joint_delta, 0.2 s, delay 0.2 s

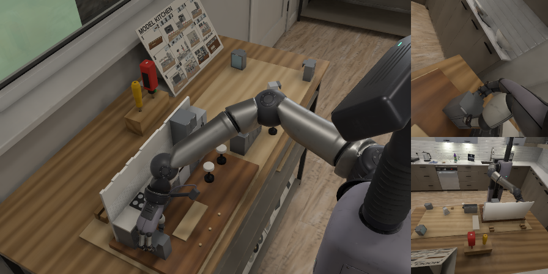R joints 97 23 64 79 -47 -41 -56, 514 57 100, 0 0 -100, 1 100 0, 40, tips 13 12 104, 20 65 105, 6 64 105, -8 34 50. Torso joints 827. Base. Camera 104 464 993, 37 -62 -69, -88 -48 -4

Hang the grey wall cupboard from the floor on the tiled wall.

R542508499519509488534485t501514498i499493499m500492498r500501498
